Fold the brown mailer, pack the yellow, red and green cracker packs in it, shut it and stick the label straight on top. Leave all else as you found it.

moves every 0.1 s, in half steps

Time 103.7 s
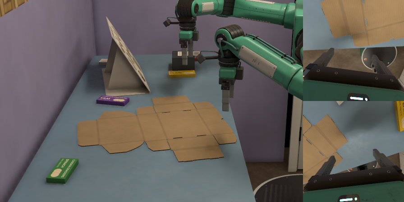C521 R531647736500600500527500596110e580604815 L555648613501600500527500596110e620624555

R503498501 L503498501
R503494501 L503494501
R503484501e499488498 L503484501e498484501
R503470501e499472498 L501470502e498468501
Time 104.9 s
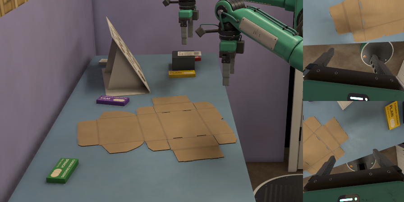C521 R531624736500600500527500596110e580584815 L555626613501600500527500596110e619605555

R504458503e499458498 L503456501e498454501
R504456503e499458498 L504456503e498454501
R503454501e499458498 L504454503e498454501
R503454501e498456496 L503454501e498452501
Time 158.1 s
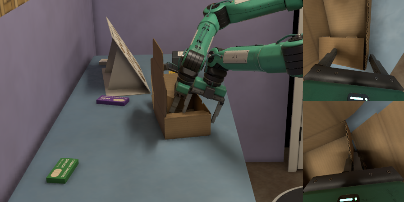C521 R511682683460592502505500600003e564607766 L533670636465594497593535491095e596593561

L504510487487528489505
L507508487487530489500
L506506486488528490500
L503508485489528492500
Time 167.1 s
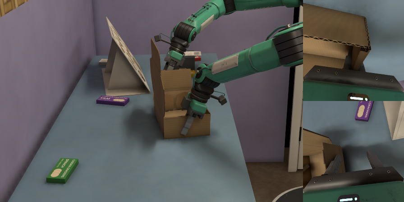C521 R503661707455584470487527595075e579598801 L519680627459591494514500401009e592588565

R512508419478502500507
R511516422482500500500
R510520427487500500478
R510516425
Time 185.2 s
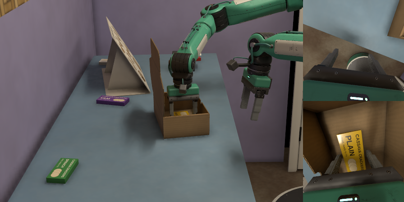C521 R521681660500600500401500486073e560604743 L568650593483599497484500599086e639583526

R501480502
R501458502
R501432502
R501420502
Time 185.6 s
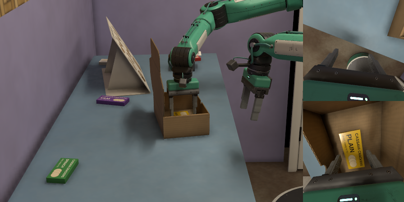C521 R521674660500600500401500486073e559600745 L568650593483599497484500599086e639583526

R501412502e492458502
R502414504e493454504
R503422505500502500500e495458507
R503436514500506500500
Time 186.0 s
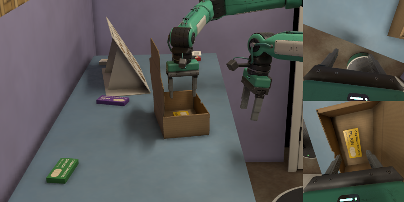C521 R521656660500600500401500487073e558591747 L568650593483599497484500599086e639583526

R508458550499512498500
R510478588500518500500
R511494612500522500500
R511498616500524500500e521498597
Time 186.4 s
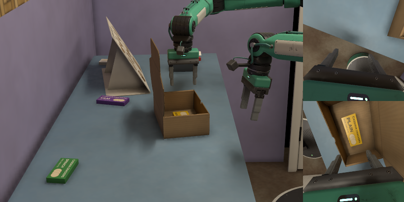C521 R523651675500600499400500499073e560589762 L568650593483599497484500599086e639583526

R512500613499524498500e527496594
R514500612502522499500e532492596
R514500612502522499500
R512498613500522500500
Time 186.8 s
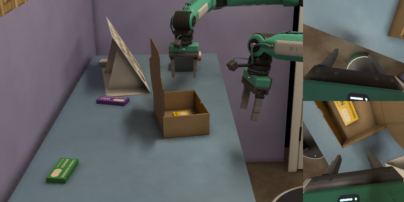C521 R525651699500600500401500515073e567588783 L568650593483599497484500599086e639583526

R512498613500522500500
R514502612500522500500
R512500613500524500500e555496580
R511498612500524500500e557492574
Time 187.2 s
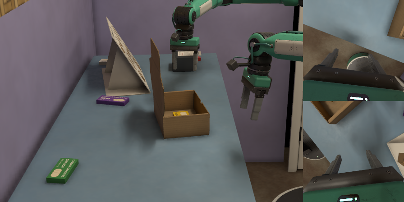C521 R527651723499600499405500532073e578587802 L568650593483599497484500599086e639583526

R511498612502522499500e555490566
R514502612501522497500e557492563
R513498611500522500500
R513498611500522500500
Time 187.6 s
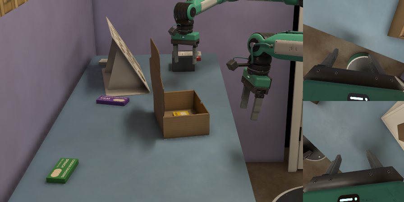C521 R529651746500600499412500547073e591585816 L568650593483599497484500599086e639583526

R513500611500524500500
R513500611502524499503
R513500611502522499500
R511500612500522500500
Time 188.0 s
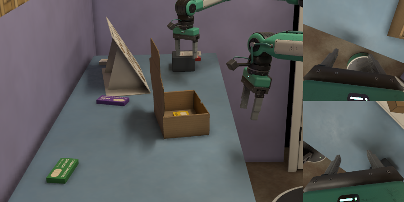C521 R531652767500600500420500560076e605585827 L568649593483599497484500599086e639583526

R511500612500522500500e558488533
R513498611500522500500
R513498611501524502500
R513500611502524499500
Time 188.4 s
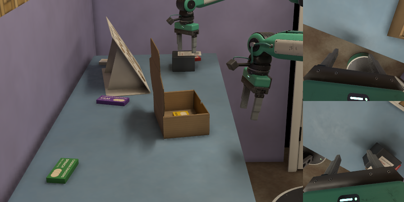C521 R533652793500600499432500573076e618583833 L568650593483599497484500599086e639583526

R513500611502522499500
R512498609500522500500
R512498609501522502500
R513498611501524502500
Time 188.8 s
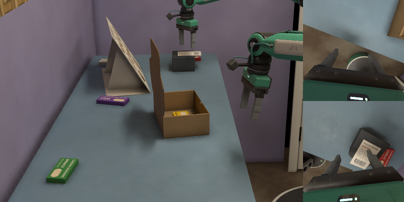C521 R535652814500600499443501582076e627582837 L568650593483599497484500599086e638583526

R513500611500522500500
R512498609500522500500
R512498609502522499500
R512500609503524501500
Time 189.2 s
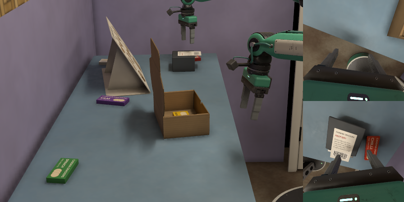C521 R537652838500600499458501591076e630582838 L568649593483599497484500599086e638583526

R512506604501522502500
R511514596500520500500
R509530561502514499500
R502540521503508501500
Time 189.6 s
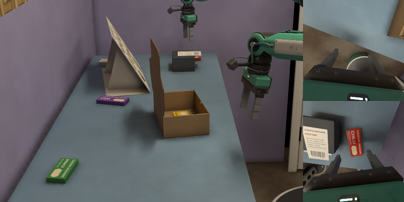C521 R539655859500600499472501596076e629583837 L568649593483599497484500599086e638583526

R501528502
hold
R504496498500500500500
R503496496
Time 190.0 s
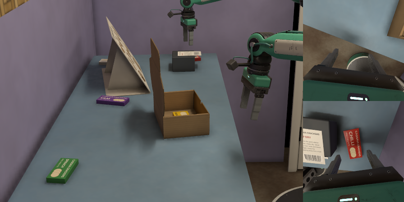C521 R539660860500600500474500597076e628584837 L568649593483599497484500599086e638583526

R501500497
R500514500e487500498
R498532505e481502494
R497546504
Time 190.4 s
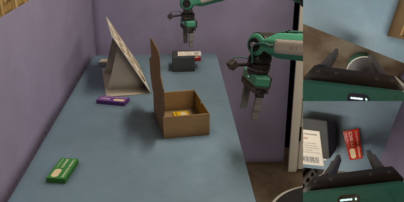C521 R539663861500600500474500597076e626584836 L568649593483599497484500599086e638583526

R501556502
R502558499
R504556498
R504550498
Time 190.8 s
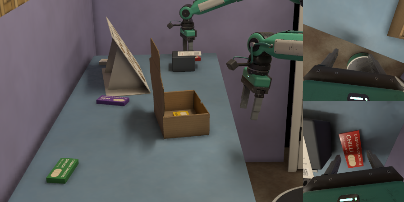C521 R539676861500600500474500597076e622587835 L568649593483599497484500599086e638583526

R502540499
R502520499
hold
hold
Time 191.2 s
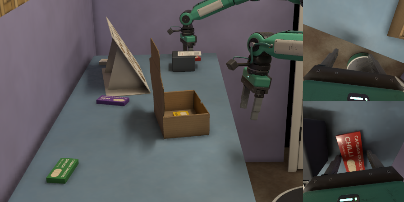C521 R539682861500600500474500597076e621589834 L568649593483599497484500599086e638583526

R502496499500500500477
hold
hold
hold
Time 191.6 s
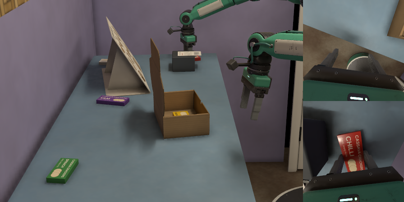C521 R539682861500600500474500597056e620589834 L568649593483599497484500599086e638583526

hold
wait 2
R502472499
R501444497500498500500
R504414498501494502500
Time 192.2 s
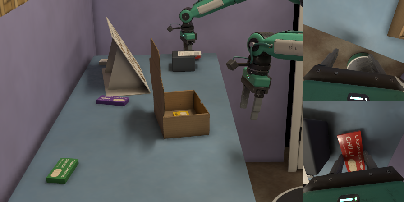C521 R539679861500600500474500597055e622587835 L568650593483599497484501599086e638583526

R504396495500492500500
R502388486500492500500
R497394468500488500500
R495418439500484500500
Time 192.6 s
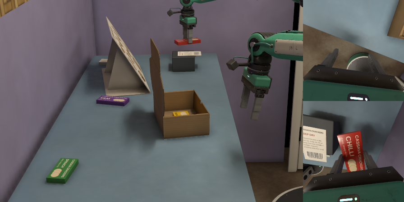C521 R539655858500600500467500594055e629583837 L568649593483599497484500599086e639583526

R495444412500480500500
R493470395500478500500
R492488389500478500500
R491498387500478500500
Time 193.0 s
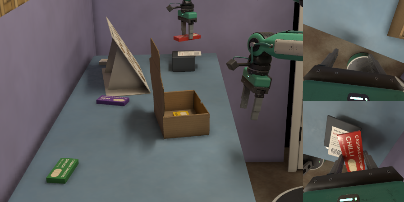C521 R537648838500600500453500588055e630582838 L568649593483599497484500599086e638583526

R493498387499478498500e479500495
R493496387497478499500e471498492
R493496387498480501500e466498491
R491498387500480500500
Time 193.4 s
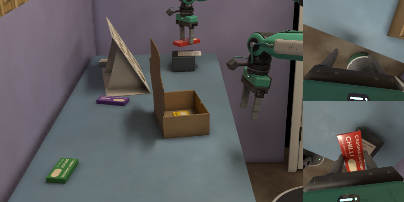C521 R535648814500600500440500580055e626582836 L568649593483599497484500599086e638582526

R492498389500478500500
R493498387500478500500
R493498387498478501500
R493496387498478501500
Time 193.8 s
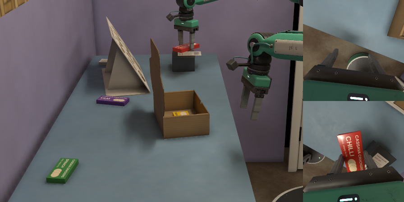C521 R533648791500600500428500570055e617583833 L568650593483599497484500599086e638583526

R492496389500478500500e440500471
R491496387500478500500
R492496389500478500500
R494498388500478500500
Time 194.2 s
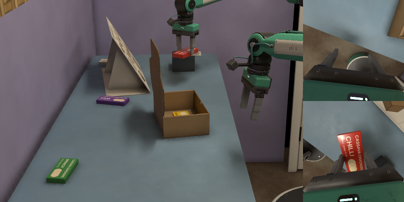C521 R531648767500600500418500557055e604584826 L568650593483599497484500599086e638583526

R492498389500478500500
R491498387497478499500e427502443
R491498387497480499500
R492498389500480500500
